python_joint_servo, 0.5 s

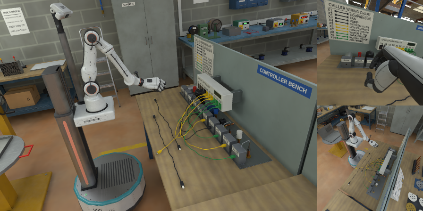R joints -6 8 147 18 -46 40, 596 80 166, 48 32 -82, 85 -39 35, 4, tips 24 48 154, 25 86 156, 9 62 105, -14 57 94, -30 56 84. Torso joints 546. Base. Camera 284 -1569 912, 14 87 -47, 97 -22 -11
arm.servo_j([-0.101, 0.143, 2.568, 0.314, -0.795, 0.694])
arm.gripper.move(0.004)
arm.move_thumb(0.024, 0.048, 0.154)
arm.move_index(0.025, 0.086, 0.156)
arm.move_middle(0.009, 0.062, 0.105)
arm.move_ring(-0.014, 0.057, 0.094)
arm.move_little(-0.030, 0.056, 0.084)
torso.move(0.546)
base.move(0.000, 0.000, 0.000)

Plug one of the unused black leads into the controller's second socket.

arm.servo_j([-0.083, 0.283, 2.470, -0.271, -0.623, 1.000])
